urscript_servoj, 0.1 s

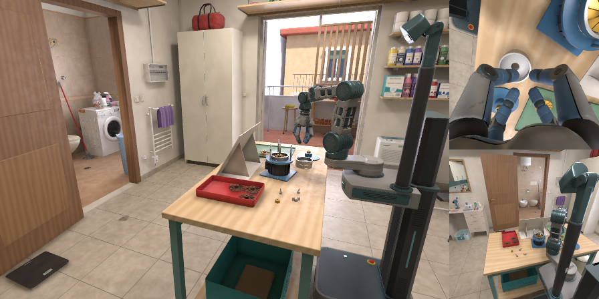R joints -12 54 -14 123 -2 72 -13, 414 -129 178, 1 1 -100, 89 -45 0, 31, tips 0 -25 158, 25 0 158, 0 25 158, -25 0 158. Torso joints 581. Base. Camera 291 1434 585, 36 -88 -29, -93 -38 -1
servoj([-0.2091, 0.9413, -0.2497, 2.1388, -0.0391, 1.2560, -0.2296])
rq_move(206)
set_thumb([0.000, -0.025, 0.158])
set_index([0.025, 0.000, 0.158])
set_middle([0.000, 0.025, 0.158])
set_ring([-0.025, 0.000, 0.158])
set_torso([0.581])
set_base([0.000, 0.000, 0.0000])

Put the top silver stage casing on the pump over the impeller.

servoj([-0.1557, 0.9638, -0.2146, 2.2615, -0.0062, 1.0962, -0.3362])
rq_move(207)
set_middle([0.000, 0.024, 0.158])
set_base([0.000, 0.000, 0.0004])
